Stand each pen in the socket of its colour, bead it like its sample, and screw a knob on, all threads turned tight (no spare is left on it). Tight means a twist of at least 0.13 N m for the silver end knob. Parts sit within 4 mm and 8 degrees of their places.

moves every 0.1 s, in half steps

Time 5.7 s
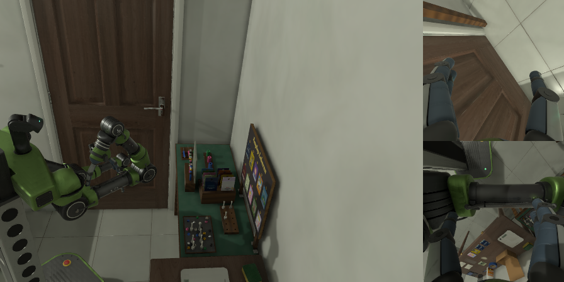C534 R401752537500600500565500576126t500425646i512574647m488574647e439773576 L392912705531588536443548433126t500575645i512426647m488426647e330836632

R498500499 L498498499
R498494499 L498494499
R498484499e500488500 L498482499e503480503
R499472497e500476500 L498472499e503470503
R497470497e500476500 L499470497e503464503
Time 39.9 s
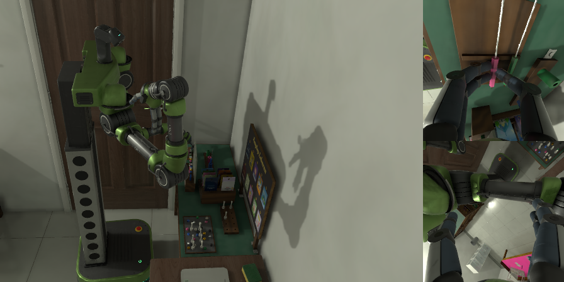C534 R450665527470590531569543442126t500425646i512574647m488574647e479707499 L491853729529595488595473518005t500511645i512489646m488490646e394791677

L500446500507506494500
L501432498521516487500
L503438495538526478500
L504456491549534472500
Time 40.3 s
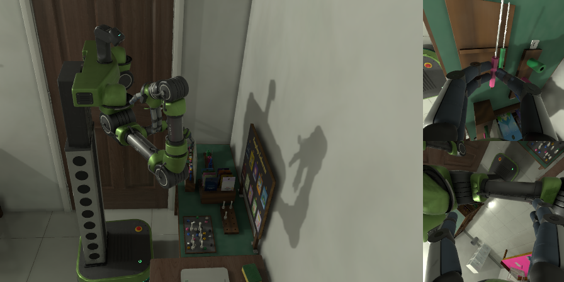C534 R450665527470590531569543442126t500425646i512574647m488574647e479707499 L492844728535593496593465506005t500511645i512489646m488489646e391791674

L507474488556540468500
L511484485559542465500
L517486484561544464500
L522486480561544464500
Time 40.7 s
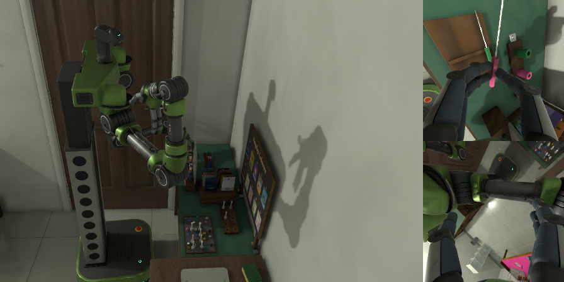C534 R450665527470590531569543442126t500425646i512574647m488574647e479707499 L494841726553584515583452472005t500511645i512489646m488489646e385791669

L526484479561544464500
L531480476561542464500
L535478473561542464500
L540476470561544464500
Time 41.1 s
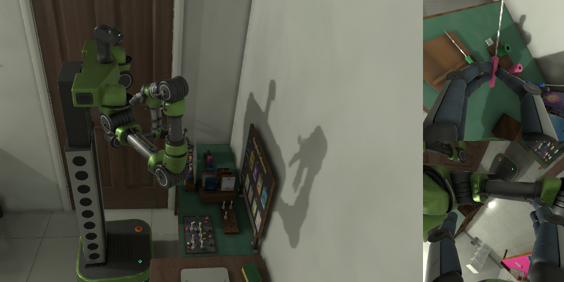C534 R450665527470590531569543442126t500425646i512574647m488574647e479707499 L500837722572565525564453439005t500511645i512489646m488489646e383790667

L544472469561544462500
L550468467561544462500
L551468465561544462500
L554466462561544464500
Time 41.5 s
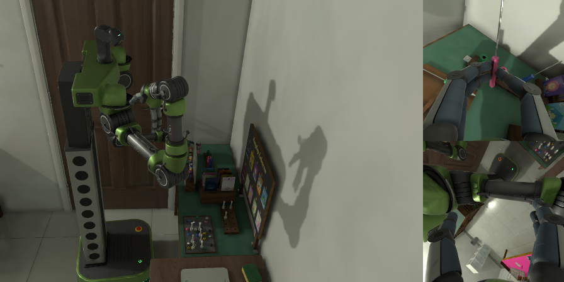C534 R450665527470590531569543442126t500425646i512574647m488574647e479707499 L508832717588541523538468413005t500511645i512489646m488489646e385791670

L559468463559544465500
L564472466558540467500
L568484475547534472500
L569498487531522482500
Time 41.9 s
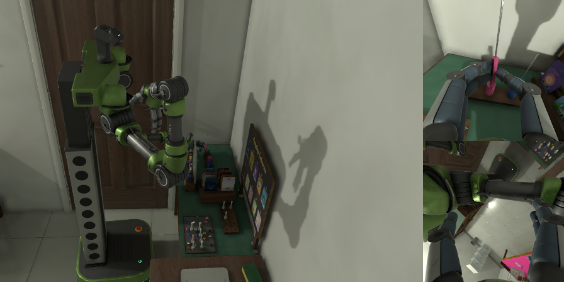C534 R450665527470590531569543442126t500425646i512574647m488574647e479707499 L519828711597519513515492401005t500511645i512489646m488489646e393791675

L555506499
L535506502
hold
hold
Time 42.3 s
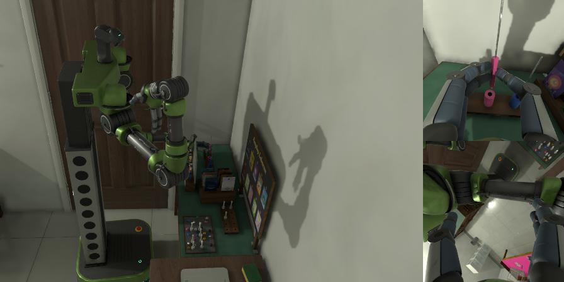C534 R450665527470590531569543442126t500425646i512574647m488574647e479707499 L525829711598517511512495401005t500511645i512489646m488489646e400791680

hold
hold
hold
L498502500500496500500
L498504500500490502500
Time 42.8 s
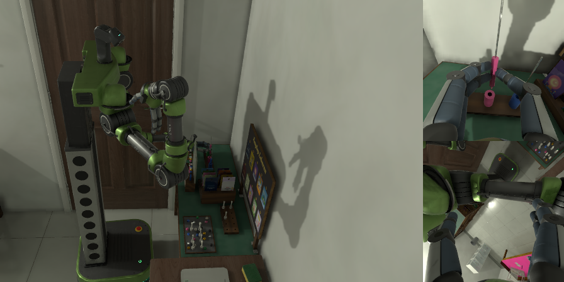C534 R450665527470590531569543442126t500425646i512574647m488574647e479707499 L525829711598517511512495401005t500511645i512489646m488489646e400791680

L498506499502486501500
L498504499502484501500
L498506499502484501500
L498506499503484503500
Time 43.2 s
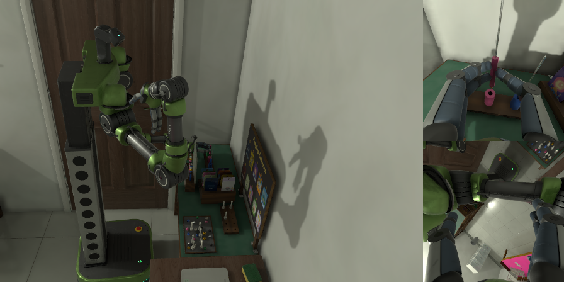C534 R450665527470590531569543442126t500425646i512574647m488574647e479707499 L525830711597518519520497402005t500511645i512489646m488489646e397791678

L500506498503482503500
L500506498503482503500
L500506498502482501500
L498506499502484501500i500509496
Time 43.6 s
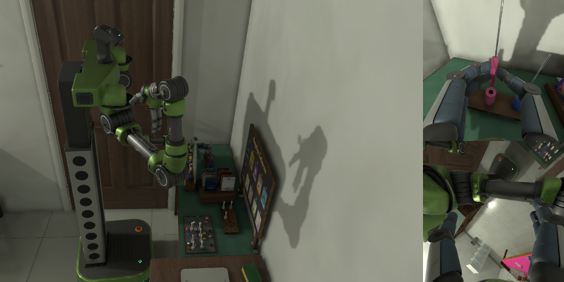C534 R450665527470590531569543442126t500425646i512574647m488574647e479707499 L525831711594519528529499404005t500511645i512489646m488489646e395791676

L498510499502484501500
L498516499500486502500
L498522500
L498526500
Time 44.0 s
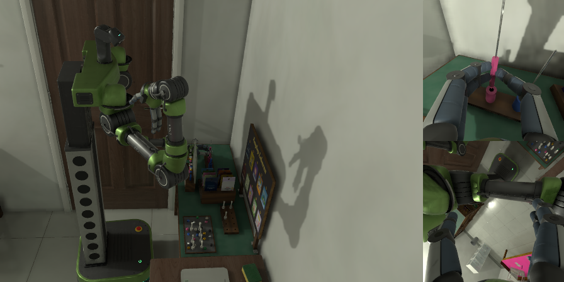C534 R450665527470590531569543442126t500425646i512574647m488574647e479707499 L525834711591520536536500407005t500511645i512489646m488489646e394791675

L499528502
L498532500
L498534500
L498536500
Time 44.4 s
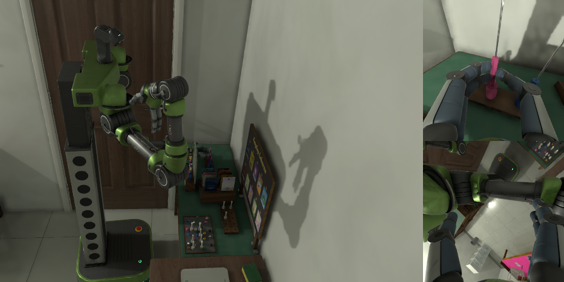C534 R450665527470590531569543442126t500425646i512574647m488574647e479707499 L525839711591520536537500407004t500511645i512489646m488490645e396791676

L499526502
Lm500506499
hold
hold
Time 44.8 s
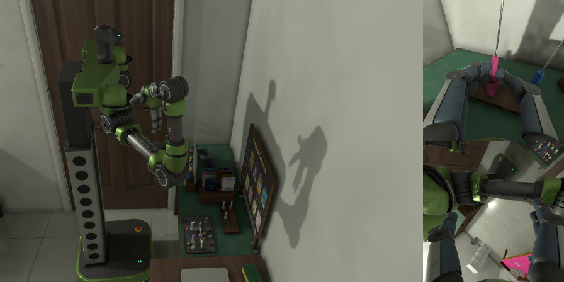C534 R450665527470590531569543442126t500425646i512574647m488574647e479707499 L525842711591520536537500407004t500511645i512489646m488490646e397791677

hold
Lt500495499i500505499m500503499
Lt500499500i500501500m500500499
Lt500501500i500499500m500498500
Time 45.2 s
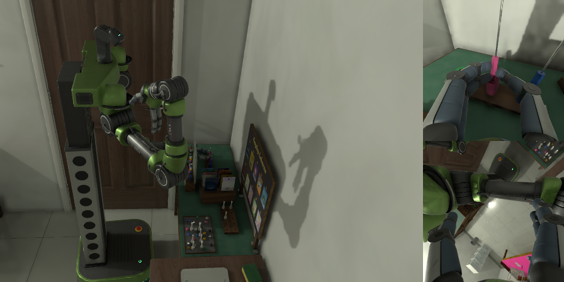C534 R450665527470590531569543442126t500425646i512574647m488574647e479707499 L525842711591520536537500407006t500512645i512489647m488490646e397791677

Lt500502499i500497499m500497500
Lt500503499m500497500
L498500500
Lt500501500m500497500
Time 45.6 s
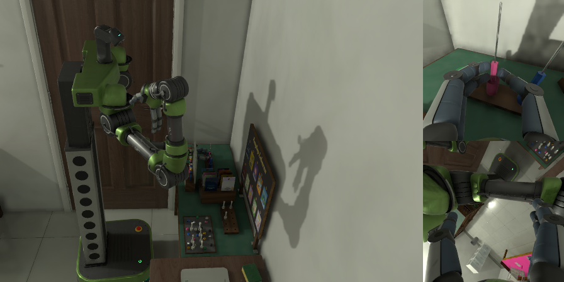C534 R450665527470590531569543442126t500425646i512574647m488574647e479707499 L525842711591520536537500407011t500515645i512486646m488487646e397791677

Lt500501501i500499501
L487498497i500499501
L469496489
L441486479497498503500i500499500
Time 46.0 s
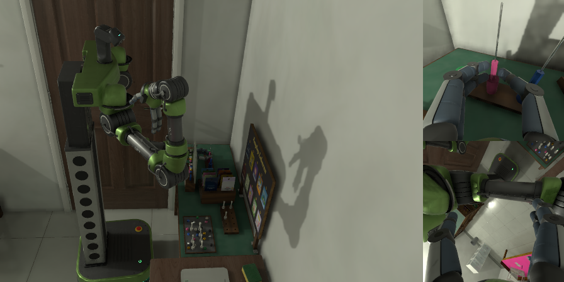C534 R450665527470590531569543442126t500425646i512574647m488574647e479707499 L524842710591520536537500407014t500516645i512485647m488485646e396791676

L417472471489494505500
L417466471476484510500
L438472484459474516500
L467482498446466522500
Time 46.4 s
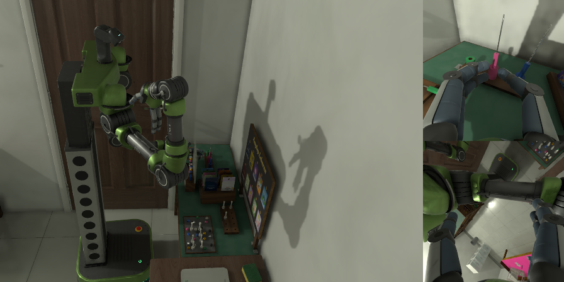C534 R450664527470590531569543442126t500425646i512574647m488574647e479707499 L512838706587529539543492410014t500516645i512484647m488485646e382790670

L484490512438462525500t500501500
L489494521434460526500
L486496528432458527500
L481496533432458527500
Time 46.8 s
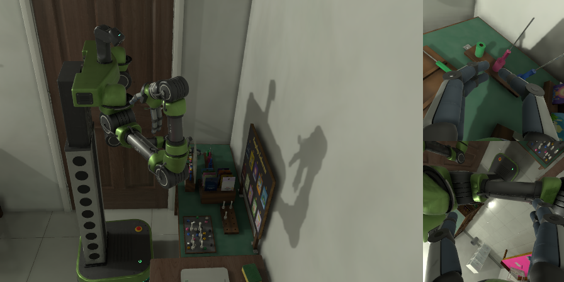C534 R450665527470590531569543442126t500425646i512574647m488574647e479707499 L510838708573555542563472427015t500517646i512484647m488485646e379790670

L479496540432458527500
L476498545432458527500
L476500551432458527500
L473502556432458527500
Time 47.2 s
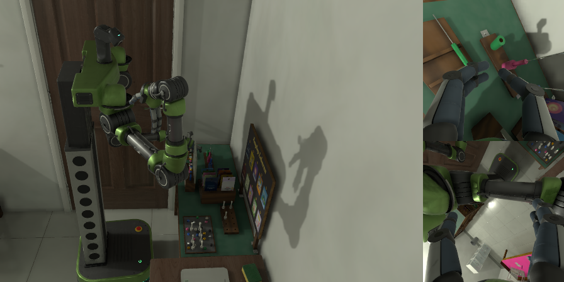C534 R450665527470590531569543442126t500425646i512574647m488574647e479707499 L506838715555577532581461456015t500517646i512484647m488485646e383791671

L470504561433458529500
L467502566433458529500
L463504569431458529500
L465510568435458528500
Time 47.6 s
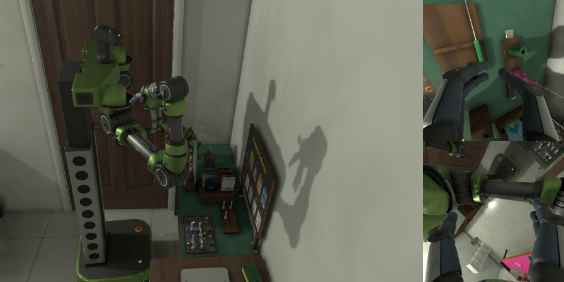C534 R450665527470590531569543442126t500425646i512574647m488574647e479707499 L501839724537592511593464489015t500517646i512484647m488485646e391791674

L470522561438462525500
L482536546451470520500
L494550526468480514500
L502548508
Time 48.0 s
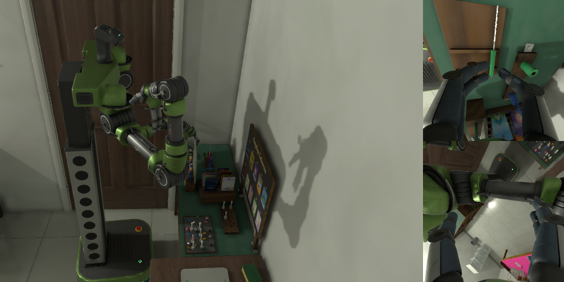C534 R450664527470590531569543442126t500425646i512574647m488574647e479707499 L498844731526596488596476515015t500517646i512484647m488485646e400791681

L504534499
hold
L500504500
hold
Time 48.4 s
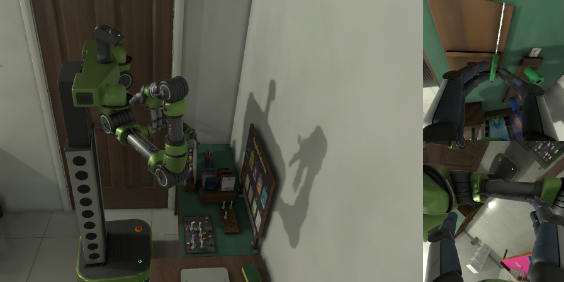C534 R450665527470590531569543442126t500425646i512574647m488574647e479707498 L498848731524596487596478517015t500517646i512484647m488485646e401790682

hold
L502510500
L505522497
L509530496
L509532494
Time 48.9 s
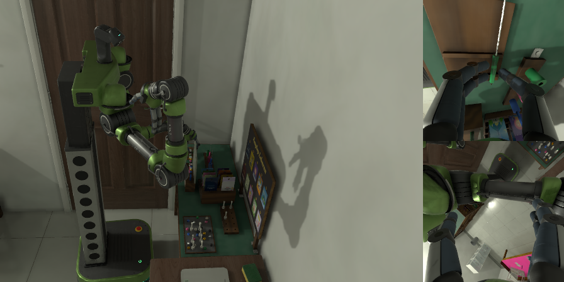C534 R450665527470590531569543442126t500425646i512574647m488574647e479707499 L499851731524596487596478517015t500517646i512484647m488485646e401790682

L505524497
hold
hold
hold
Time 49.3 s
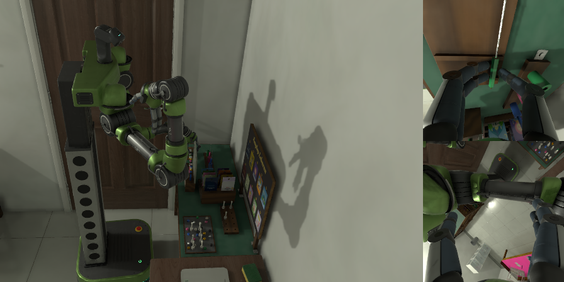C534 R450665527470590531569543442126t500425646i512574647m488574647e479707499 L500854730524596487596478517015t500517646i512484647m488485646e402790682

hold
Lt500495500i500505500m500504501
hold
Lt500495500i500505500m500505500
Lt500495500i500505500m500506500
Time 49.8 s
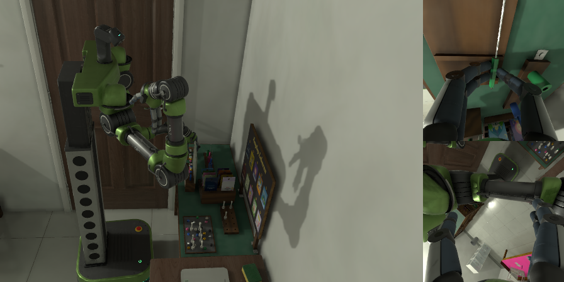C534 R450665527470590531569543442126t500425646i512574647m488574647e479707499 L500854730524596487596478517008t500513646i512488647m488488647e402790682

Lt500498499i500502499m500502499
Lt500494497i500504498m500505498
Lt500490495i500507496m500507496
Lt500489495i500508497m500508497
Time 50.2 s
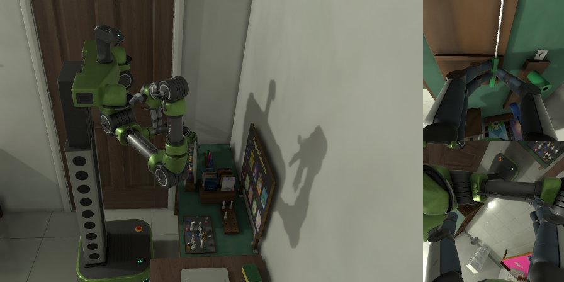C534 R450665527470590531569543442126t500425646i512574647m488574647e479707499 L500854730524596487596478517006t500512645i512489646m488489647e402790682

L499488502i500508497m500508497
L499468502
L504442499505502497500
L513420495515510492500
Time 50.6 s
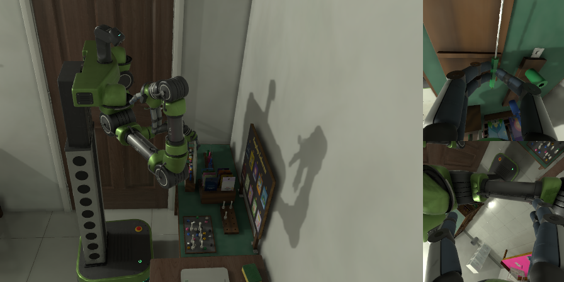C534 R450665527470590531569543442126t500425646i512574647m488574647e479707499 L500850730525596487596478517005t500512645i512489646m488489647e402790682

L520416491529518485500
L526430489544528477500
L528448489555534472500
L526462489560538469500
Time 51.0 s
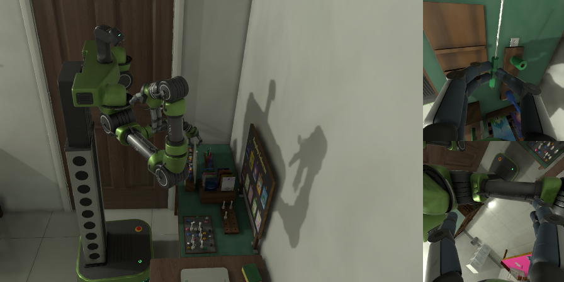C534 R450665527470590531569543442126t500425646i512574647m488574647e479707499 L504839729533594503594467499005t500512645i512489646m488489647e398791679

L525468492562540468500
L521474493562540468500
L519478493562540468500
L519478493564540468500
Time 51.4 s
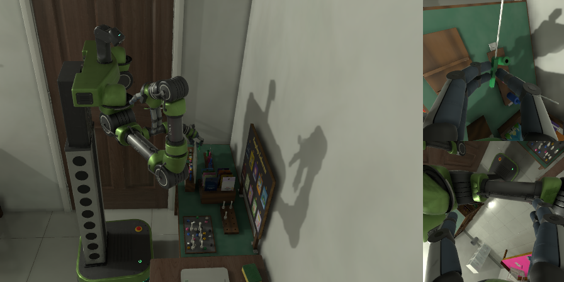C534 R450665527470590531569543442126t500425646i512574647m488574647e479707499 L509834728551582524584457466005t500512645i512489646m488489647e392791675

L517480494564540468500
L515482494564540468500
L514484497564540468500
L512484497564540468500
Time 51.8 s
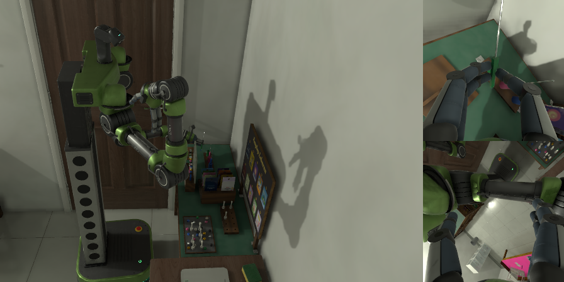C534 R450665527470590531569543442126t500425646i512574647m488574647e479707499 L512831727570562535566462435005t500512645i512489646m488489647e389791673

L512484499564540468500
L512486499564540468500
L517488502564540468500
L524494504562538468500
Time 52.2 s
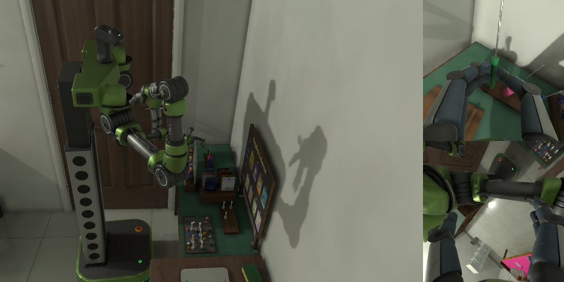C534 R450665527470590531569543442126t500425646i512574647m488574647e479707499 L515828727586536535544479413005t500512645i512489646m488489647e391791674

L533500508551532473500
L545508514535522481500
L545510514
hold
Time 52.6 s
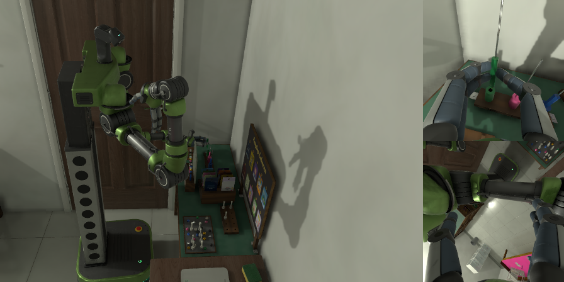C534 R450664527470590531569543442126t500425646i512574647m488574647e479707499 L521829728594518528530495405005t500512645i512489646m488489647e399791680

hold
L502500501
hold
hold
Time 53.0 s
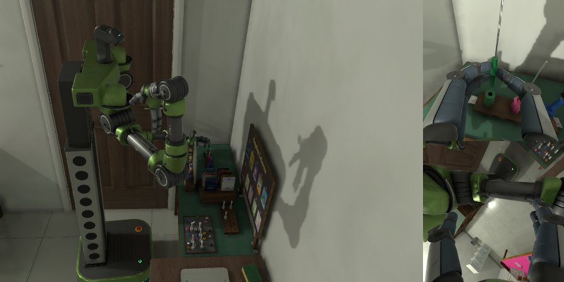C534 R450665527470590531569543442126t500425646i512574647m488574647e479707498 L523829728595517528529496404005t500512645i512489646m488489647e400791681

hold
L498504500500496502500
L498508500503492503500
L500512498503488505500
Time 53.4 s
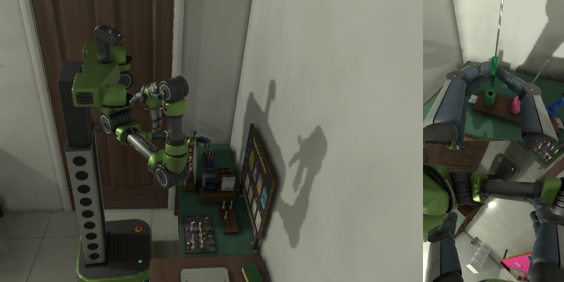C534 R450665527470590531569543442126t500425646i512574647m488574647e479707499 L523830728594518530531497405005t500512645i512489646m488489647e400791681

L500512498503486505500
L500516498503486505500
L500522498503488505500
L498526500
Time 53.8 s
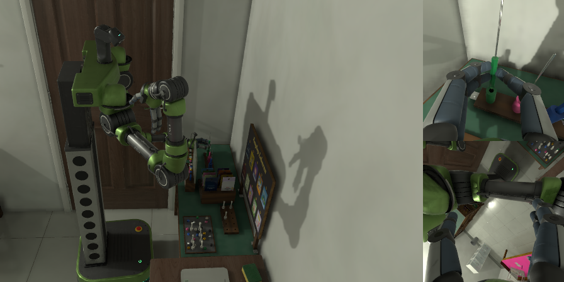C534 R450665527470590531569543442126t500425646i512574647m488574647e479707499 L523833728591520537538500407005t500512645i512489646m488489647e399791679

L498528500
L499530502500498500500
L499532502
L499534502
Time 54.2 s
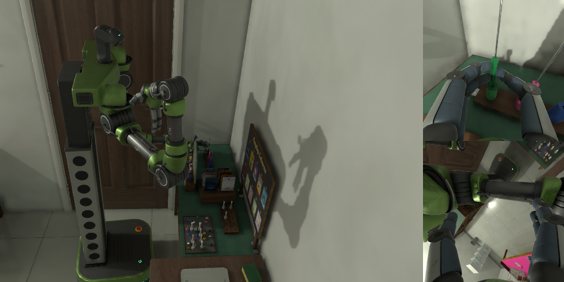C534 R450665527470590531569543442126t500425646i512574647m488574647e479707499 L523838728590520538539501408005t500512645i512489646m488489647e400791680

L498536500
L498526500
hold
hold
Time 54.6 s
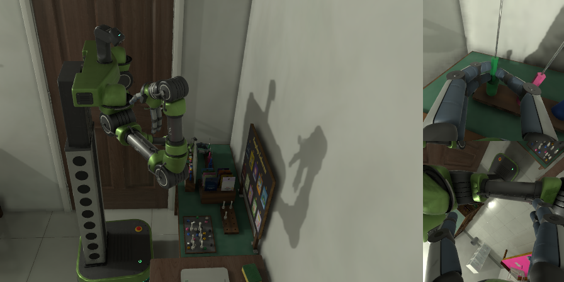C534 R450665527470590531569543442126t500425646i512574647m488574647e479707499 L523842728590520538539501408005t500512645i512489646m488489647e402790681

hold
hold
Lt500495498i500505498m500504498
Lt500501500i500501500m500501500
Lt500502500i500498500m500499500
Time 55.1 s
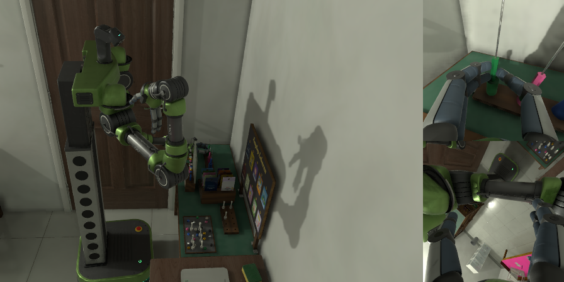C534 R450665527470590531569543442126t500425646i512574647m488574647e479707499 L523842728590520538539501408007t500513645i512489647m488489647e402790681

Lt500502500i500497500m500497500
Lt500502500i500497500m500497500
hold
Li500498500m500498500
